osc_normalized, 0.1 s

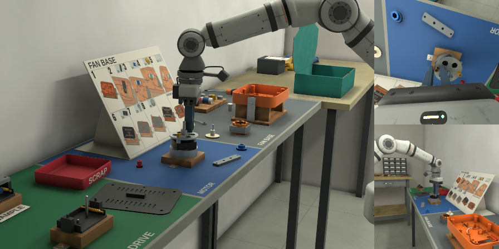R 571 417 88, 0 0 -100, -57 82 0, 15. Camera -414 1533 498, 64 -72 -26, -74 -67 2

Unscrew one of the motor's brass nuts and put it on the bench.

[0.002, 0.001, -0.002, -0.001, 0.000, -0.327, 0.72]
